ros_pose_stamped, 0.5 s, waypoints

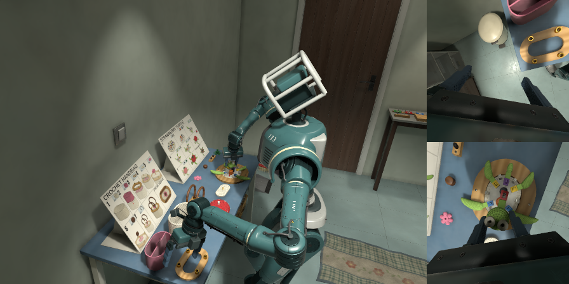R 287 -383 105, 8 -31 -95, -97 -24 0, 47. L 426 417 189, 28 13 -95, -70 -65 -30, 110. Base. Camera 256 1146 1003, 8 -89 -45, -100 -10 2
right_pose: {position: {x: 0.2872, y: -0.3825, z: 0.1054}, orientation: {x: 0.776, y: -0.610, z: 0.126, w: 0.098}}
right_gripper: {position: 0.0468}
left_pose: {position: {x: 0.4256, y: 0.4169, z: 0.1888}, orientation: {x: -0.902, y: 0.402, z: -0.103, w: 0.119}}
left_gripper: {position: 0.1100}
base: {forward: 0.0000, left: 0.0000, turn_left: 0.000}

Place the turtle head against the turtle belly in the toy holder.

right_pose: {position: {x: 0.3082, y: -0.3385, z: 0.0596}, orientation: {x: 0.773, y: -0.614, z: 0.125, w: 0.097}}
right_gripper: {position: 0.0372}
left_pose: {position: {x: 0.4256, y: 0.4170, z: 0.1887}, orientation: {x: -0.902, y: 0.403, z: -0.103, w: 0.118}}
